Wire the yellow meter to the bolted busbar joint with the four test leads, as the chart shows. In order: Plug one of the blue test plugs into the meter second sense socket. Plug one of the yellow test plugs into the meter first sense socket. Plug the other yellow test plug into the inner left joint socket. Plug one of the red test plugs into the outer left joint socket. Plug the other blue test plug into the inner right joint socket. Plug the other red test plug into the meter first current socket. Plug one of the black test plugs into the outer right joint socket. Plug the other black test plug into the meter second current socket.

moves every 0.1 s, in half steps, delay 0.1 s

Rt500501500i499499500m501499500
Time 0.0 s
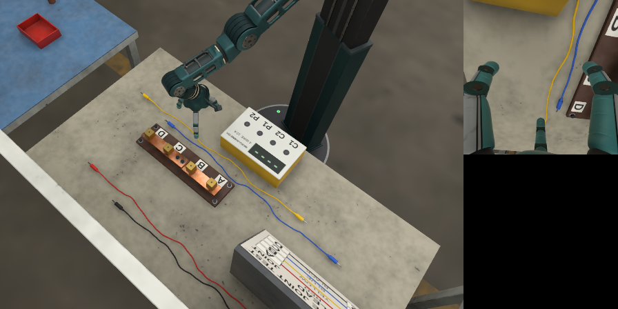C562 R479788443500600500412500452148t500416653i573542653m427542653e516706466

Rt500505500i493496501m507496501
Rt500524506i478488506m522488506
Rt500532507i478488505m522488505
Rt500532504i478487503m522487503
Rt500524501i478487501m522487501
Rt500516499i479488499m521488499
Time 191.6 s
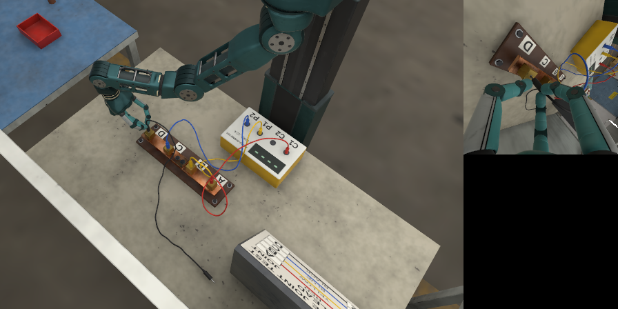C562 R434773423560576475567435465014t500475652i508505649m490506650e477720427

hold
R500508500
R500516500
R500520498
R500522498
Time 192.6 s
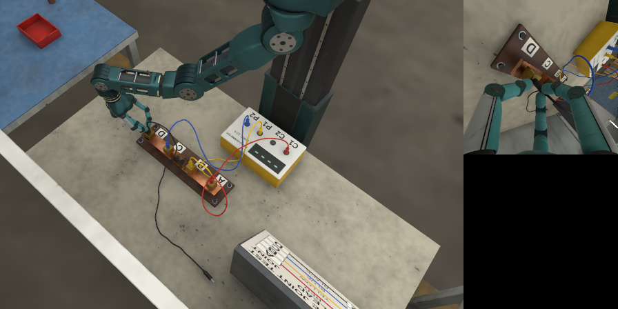C562 R434777423560576474568435466015t500475652i509505649m490506650e476719427

hold
R500508498
R500498498
R500494498
R500494500
R500494500
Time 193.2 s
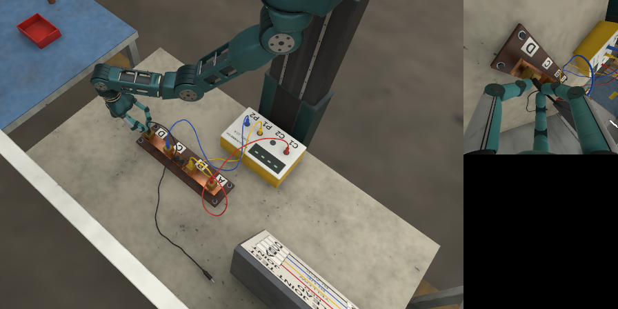C562 R434777423560576475567435465014t500475652i508505649m491505650e477721427

hold
hold
hold
Ri509505499m491505499
hold
Ri509505499m491505499
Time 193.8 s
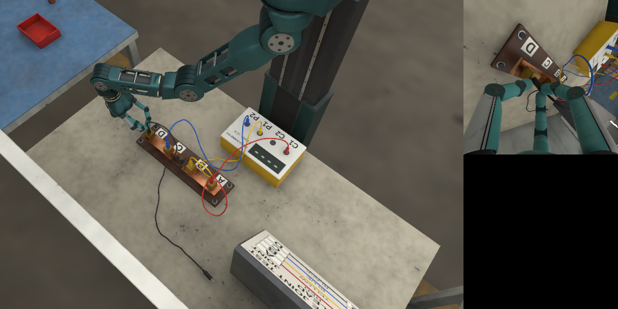C562 R434776423560576475568435465017t500475652i510506647m489506648e477720427

Ri506504502m494504502
Ri501501503m499501503
Ri498499503m501499503
Ri498499503m503498502
Ri498499502
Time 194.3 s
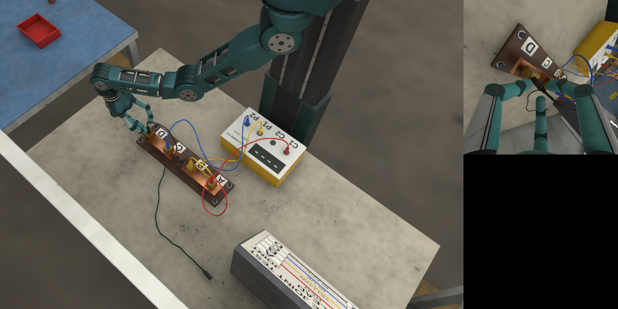C562 R434776423560576475568435465027t500475652i517510651m483510651e477720427

R502500500
hold
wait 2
R490484503
R481466508
R469444513
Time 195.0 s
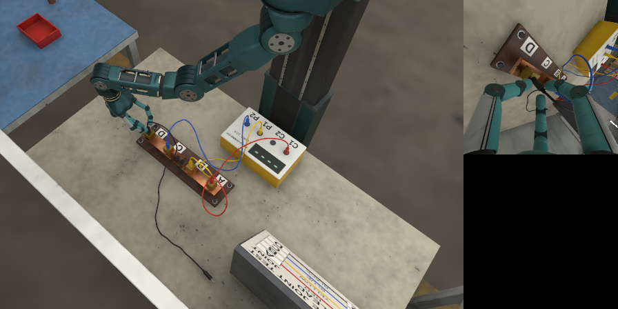C562 R433774424560576475568435465024t500475652i515509652m485509652e475718427

R467432513500502500500
R470432500500506498500
R479446484502512496500
R482462455504522496500
R484476431504530496500
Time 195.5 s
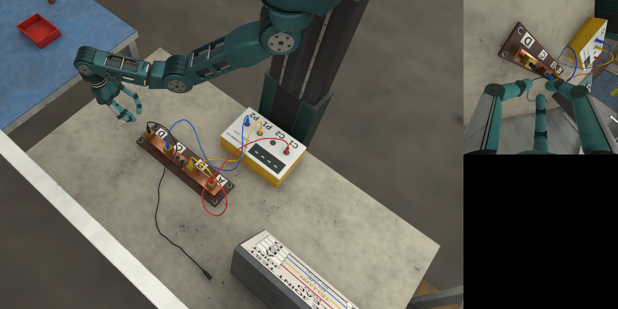C562 R426759423559575472564434461024t500475652i515509652m485509652e468710427

R487490411502536494500
R490500399499538492500
R493504390497540492500
R497508388495540492500
R505512389493538491500
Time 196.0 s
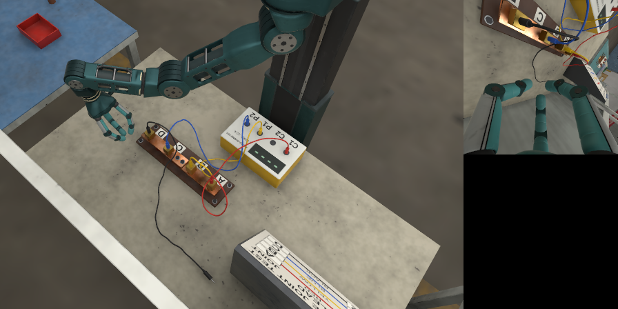C562 R423757398551572453544431442024t500475652i515509652m485509652e467709417

R509512389493536489500
R515512386493536489500
R517510388493536487500
R523510392491536485500
R528510395491536483500
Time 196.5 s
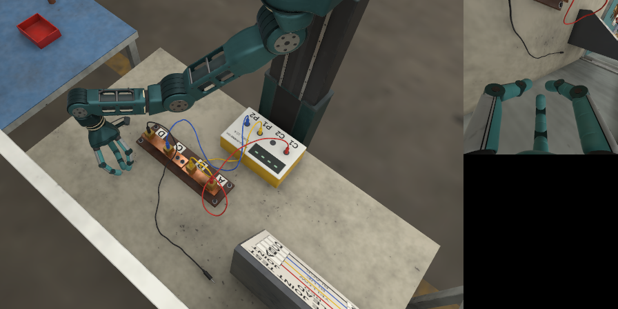C562 R426760368540564435516425436024t500475652i515509652m485509652e471712407

R532508401492536481500
R534506405492534479500
R537506411494532476500
R541506416494532474500
R542504422496530474500
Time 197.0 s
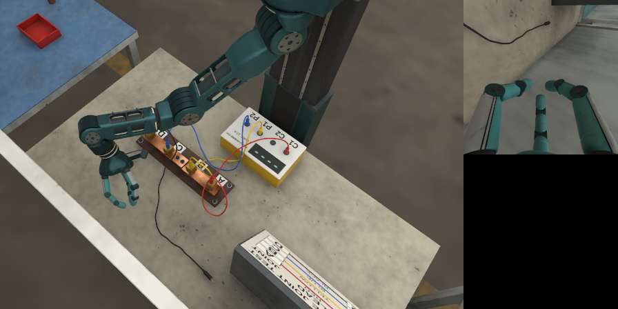C562 R434762343529553421483421441024t500475652i515509652m485509652e478717400

R544504428496530472500
R545502434498528470500
R545504442500528470500
R544502446502526470500
R546504450501524468500
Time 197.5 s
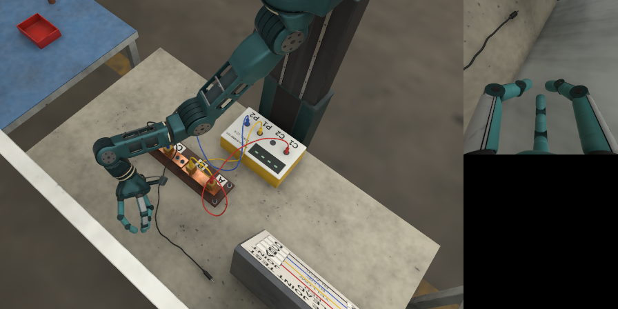C562 R446763325520546413449429451024t500475652i515509652m485509652e485722396

R545502456503524468500
R543504462505522467500
R543504466505522467500
R544506468507522467500
R540504473509520467500
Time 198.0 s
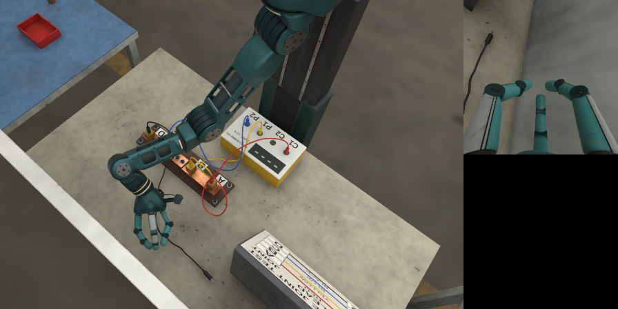C562 R457764314514545412422450462024t500475652i515509652m485509652e492726394

R538506477511518467500
R539506481511518467500
R537506483514518469500
R535506487514518469500
R533508489516518469500
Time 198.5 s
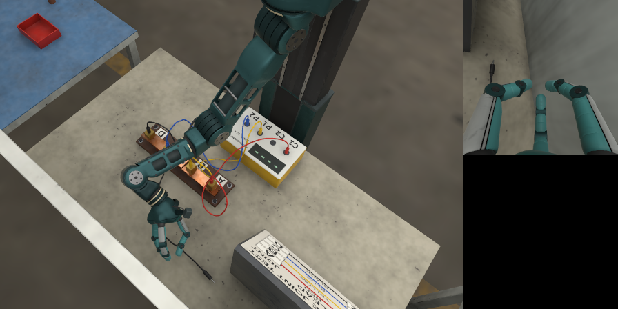C562 R467765309513551415406479473024t500475652i515509652m485509652e496728392

R531508489515518467500
R527508492517518468500
R528510494519516468500
R526508496520516470500
R522508498520516470500
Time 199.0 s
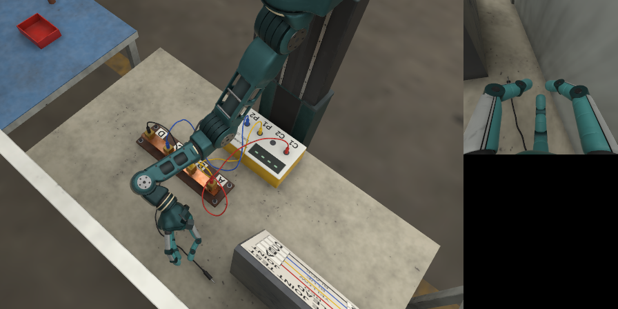C562 R475768307516560422401510487024t500475652i515509652m485509652e499729392

R522508498520516470500
R520508498522516470500
R518508501522516472500
R514508501522516472500
R512510503522518472500
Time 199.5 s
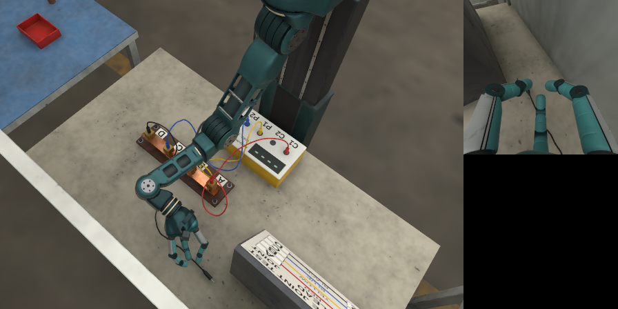C562 R480770307522570432407536506024t500475652i515509652m485509652e500730391

R510508503524518472500
R510506503524516472500
R508506501524516474500
R506506502524518474500
R506506503524518474500
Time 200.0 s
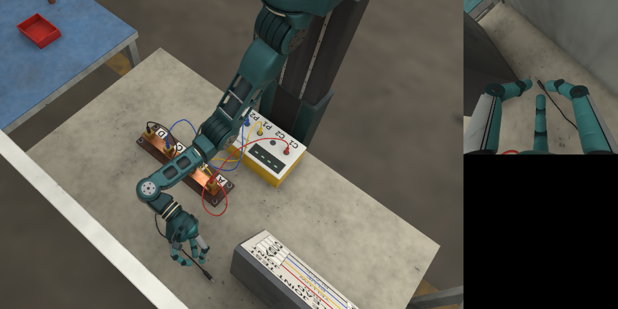C562 R483772308531577444421553529024t500475652i515509652m485509652e500729389

R504504504524518474500
R502504504522516476500
R500502502520514478500
R498502502519512482500
R498502500515512487500
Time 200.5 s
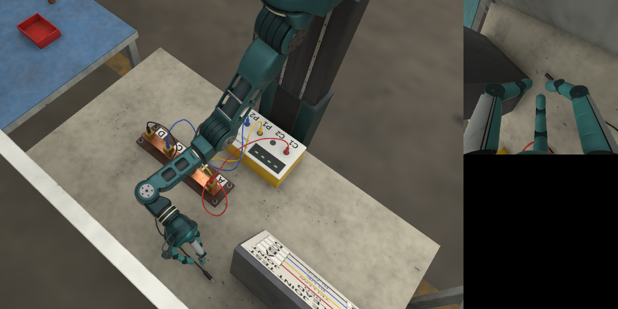C562 R484773309540579454439560551024t500475652i515509652m485509652e498727388

R498502500509508491500
R500500500
R500498500500500500500
hold
R500502502
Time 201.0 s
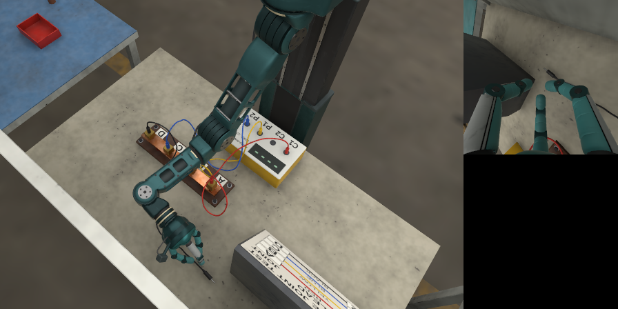C562 R484773309543580457445560557024t500475652i515509652m485509652e498727388

R500510500e500510502
R500526500e500526500
R500542500e500540500
R500552500e500544500
R500554500e498544498
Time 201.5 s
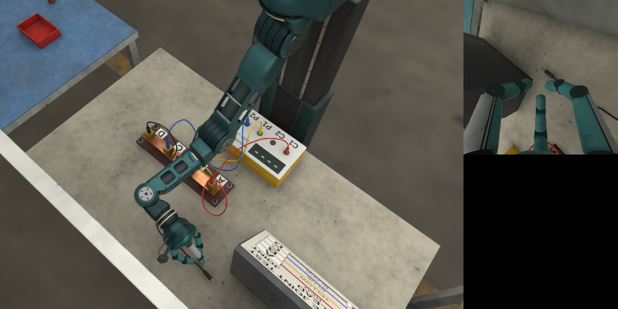C562 R484780309543580457444560557024t500475652i515509652m485509652e498734388

R500548500e498542498
R500544500e500542500
R500536500e500544500
R500524500e502542502
hold
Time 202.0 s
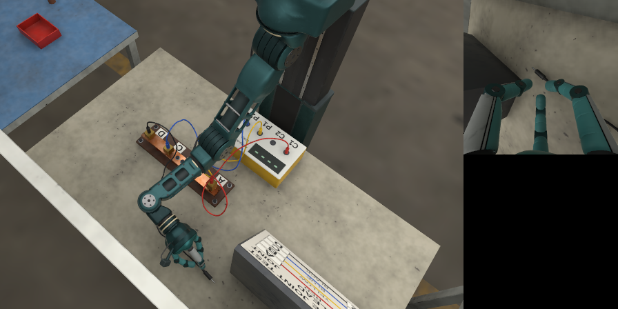C562 R484791309542580457444560557024t500475652i515509652m485509652e498745388

hold
R500500500
hold
hold
R507514491
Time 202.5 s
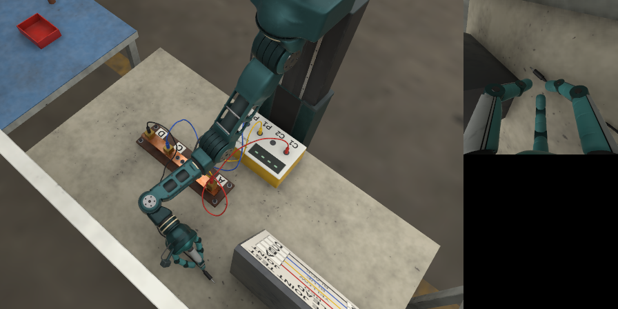C562 R484792309542580457444560557024t500475652i515509652m485509652e498745388

R517528483500502500500
R522536478
R520534478498504502500
R515528485
R509524493
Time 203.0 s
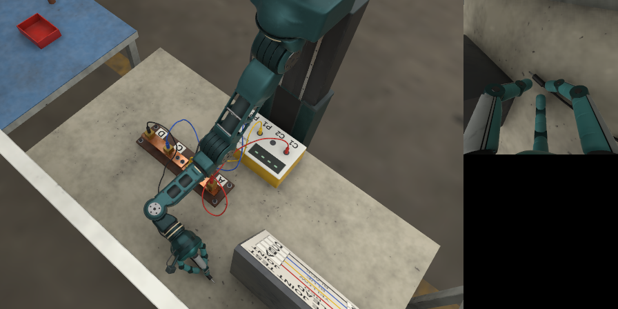C562 R488799305541580456445560558024t500475652i515509652m485509652e499745385

R504518496500500500500
R502514498
R500508500
Ri501501501m499501501
Ri503501502m498501502
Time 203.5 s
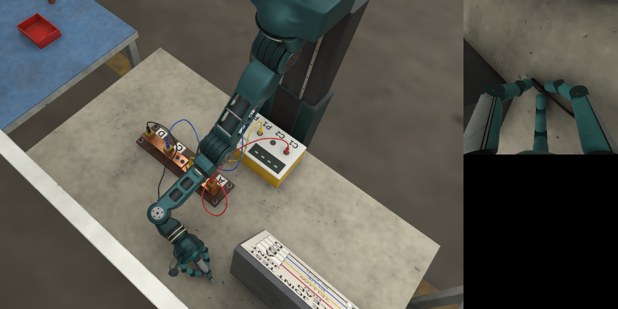C562 R489802304541580455445561558023t500475652i514508652m486508651e499744384

Ri504502502m497502503
Ri493496501m509495500
Ri482490489m518490489
hold
Ri488493490
Ri489494492m511494492
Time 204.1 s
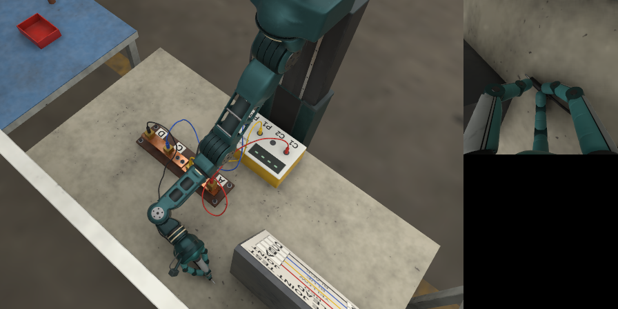C562 R489803304541580456445560558014t500475652i509505650m492505650e499744384

Rm511494493
hold
hold
hold
hold
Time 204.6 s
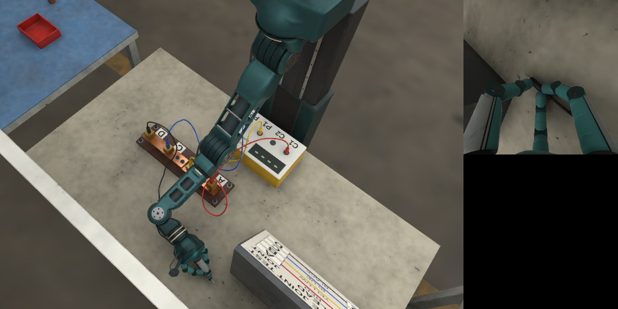C562 R489803304541580456445560558014t500475652i509505650m492505649e499744384

R500490500
R500480500
R500472500
R500468500
R500466500
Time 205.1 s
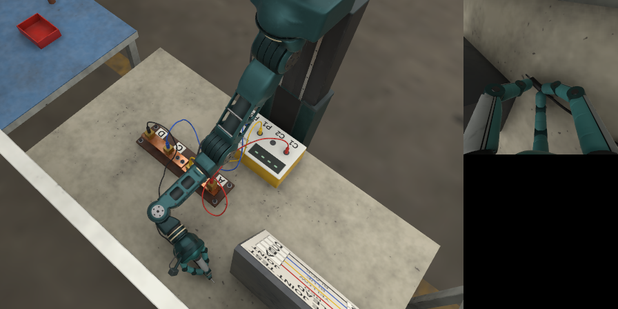C562 R489798304541580456445560558014t500475652i509505650m492505649e500745385

R500470500
R500480500
hold
hold
hold
R494480502498498504500
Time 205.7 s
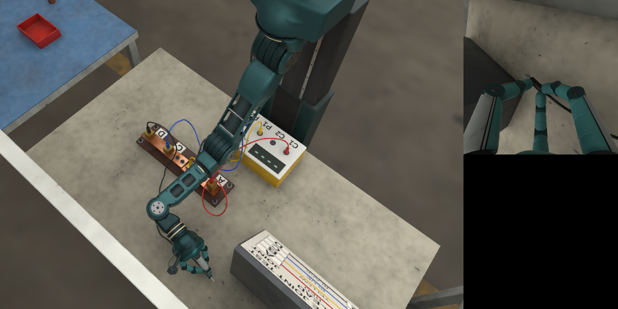C562 R489793304541580456445560558014t500475652i509505650m492505649e501746386

R490460505495496510500
R483450509492492521500
R477450514490488527500
R473450516488488531500
R469452519489488533500
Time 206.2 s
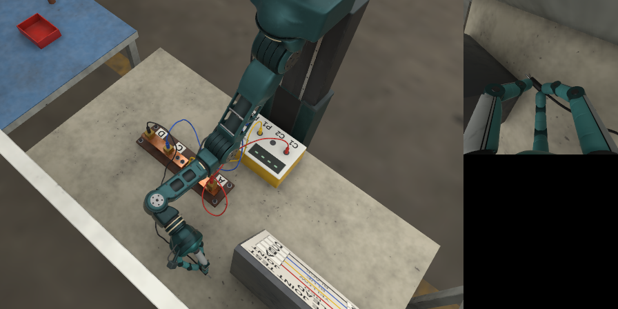C562 R485783306531583453433554550014t500475652i509505650m492505649e502748389

R468456523489490535500
R464456525489490535500
R464460529489492537500
R462462529491492537500
R462464531493492537500
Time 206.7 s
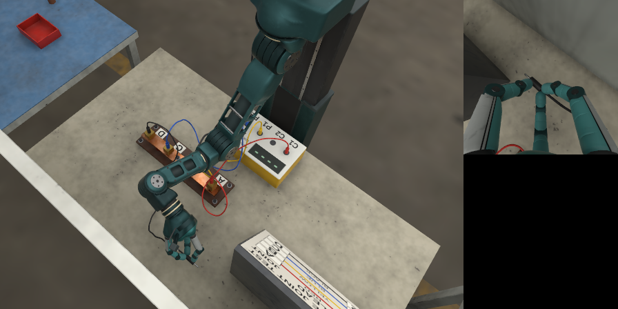C562 R475772313508584446414534539014t500475652i509505650m492505649e502750393

R456464532493494537500
R453468536493496537500
R451470536493496537500
R445472539491498539500
R439476539491498539500
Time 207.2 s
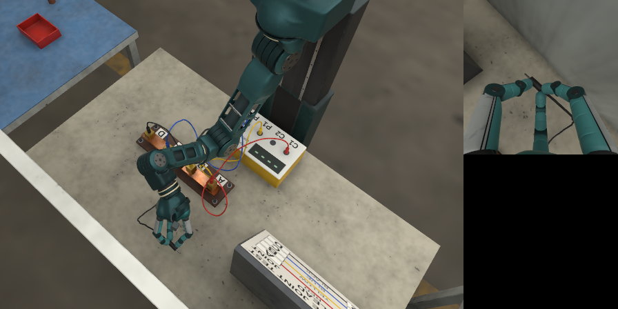C562 R462763321484578440406506534014t500475652i509505650m492505649e502751397

R431482542493498539500
R425486542493500539500
R417492543491500539500
R413496545491498537500
R416496547495498537500
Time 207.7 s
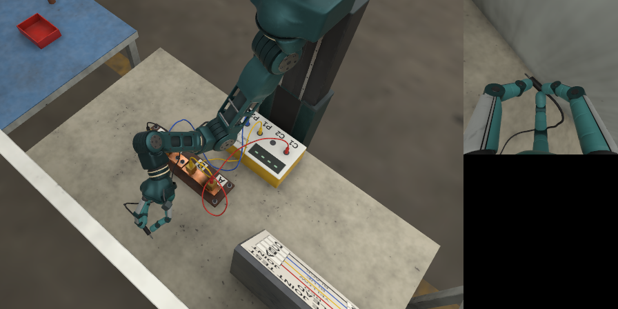C562 R442759332459563434409476533014t500475652i509505650m492505649e499752403

R423494544495496539500
R433492544497494538500
R445492541501494536500
R457488536503494532500
R466490531502494526500
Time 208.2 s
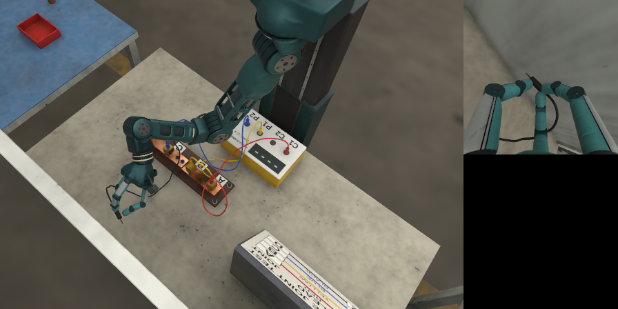C562 R424756343445545430420449530014t500475652i509505650m492505649e497751409

R476490524504494520500
R483492517503496516500
R491494511503498510500
hold
hold
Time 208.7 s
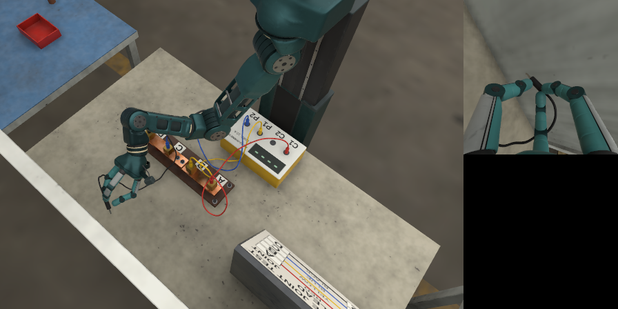C562 R419754348442539428427437525013t500475652i509505650m492505649e496751410

hold
R500496498
R500484500e502484500
R500466500e502466500
R500450500e500454500
R502444500e496454500
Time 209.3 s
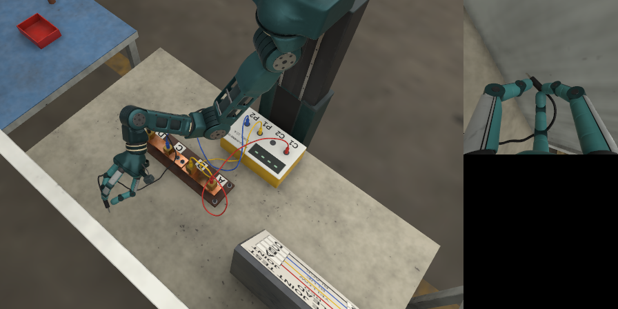C562 R419749348442539428427437525013t500475652i509505650m492505649e495745410

R502450500e498456500
R500456500e500458500
R498462500e502460502
R498472500e506462502
R500490500
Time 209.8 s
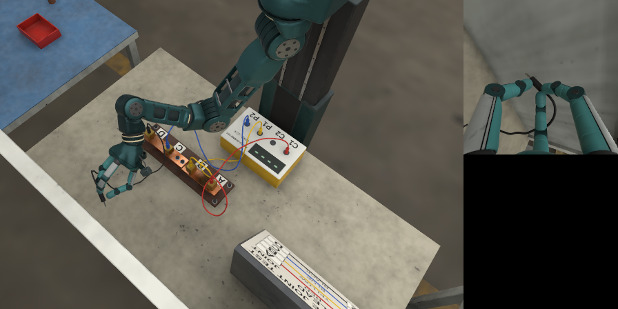C562 R419737348442539428427437525013t500475652i509505650m492505649e495734410

hold
hold
hold
hold
hold
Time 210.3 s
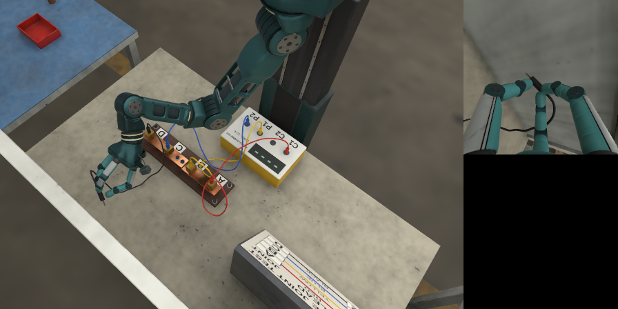C562 R419737348442539428427437525013t500475652i509505649m492505649e496734410

hold
B498500500
B493500501
B485500501
B477500502
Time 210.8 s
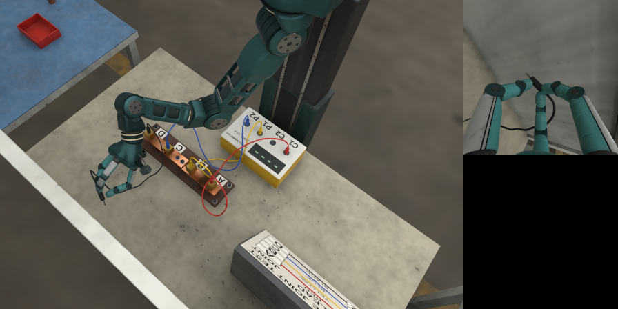C562 R420737348442539428426437525013t500475652i509505649m492505649e498734412

B470500502
B463500502
B456500503
B449500503
B444500504
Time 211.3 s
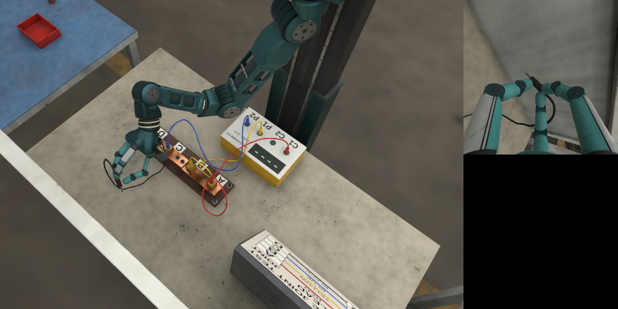C562 R433737361443539428426437525013t500475652i509505649m492505649e511734426

B439500504
B435500505
B431500505
B428499505
B426499505
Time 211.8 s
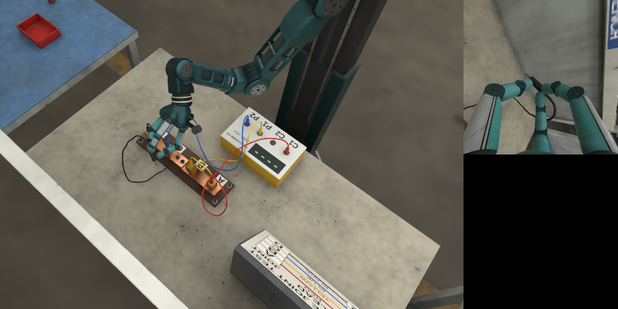C562 R457737384444539427426437524013t500475652i509505649m492505649e535734451

B424500504
B424500503
B425500505
B426499506
B428499505
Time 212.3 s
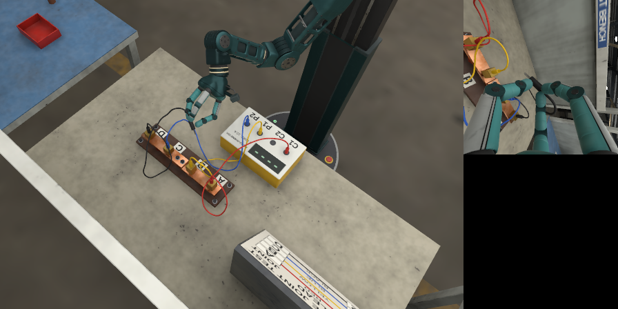C562 R484737412445539426426437522013t500475652i509505649m492505649e560734480

B430500504
B433500503
B438500504
B443500505
B449500503
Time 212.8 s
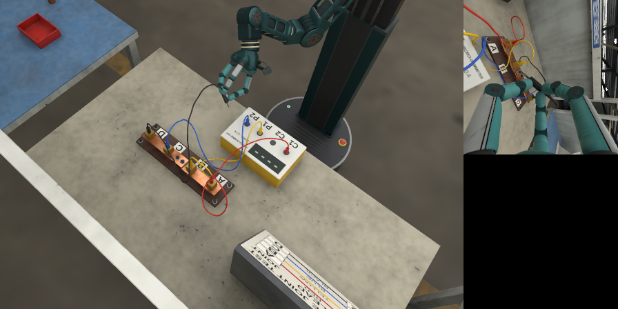C562 R508737436446539425425437521013t500475652i509505649m492505649e582734505

R498502496500500500500 B455500503
B461500503
B468500503
B476500502
B483500501
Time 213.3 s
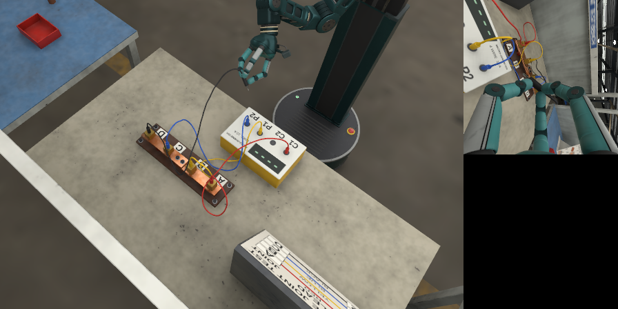C562 R522736451447538424425437521013t500475652i509505649m492505649e595734519

B491500500
hold
hold
hold
hold
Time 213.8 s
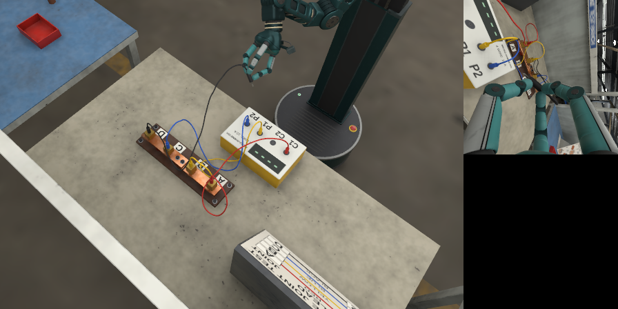C562 R524737453447539425425437520013t500475652i509505649m492505649e596734521

hold
hold
hold
hold
R509504483506496503500
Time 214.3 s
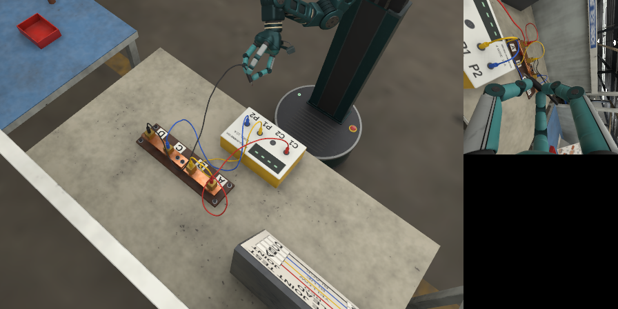C562 R524737453447539425425437520013t500475652i509505649m492505649e596734521

R521506468513492507500
R536506451519490510500
R543506440521488514500
R548506426525488516500
R549508416528486518500
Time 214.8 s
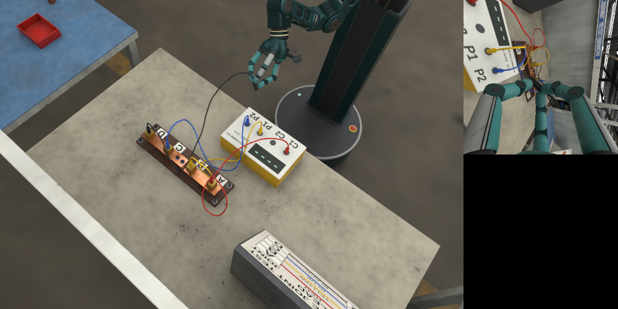C562 R531739443449544426430429505013t500475652i509505649m492505649e598733513

R543512412530486518500
R535520415531488516500
R526526426531488512500
R519532438533486507500
R516534451532484503500
